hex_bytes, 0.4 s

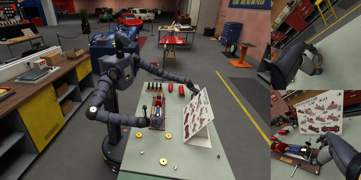R 150 770 899, 15 57 81, 98 -2 -17, 46, tips 15 5 124, 15 88 125, 6 43 74, -10 40 66, -21 39 59. L 608 874 1316, 3 100 0, -99 3 10, 63, tips 15 -8 124, 24 -86 125, 6 -86 125, -10 -40 66, -21 -39 59. Base. Camera 892, -1 49 87, 100 3 0

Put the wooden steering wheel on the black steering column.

8008008008008008008568008008008008008008008008008008008008008008008017FF7F980E80480F6FE7FF7BC80080084280080083E800800800800800800800800800800
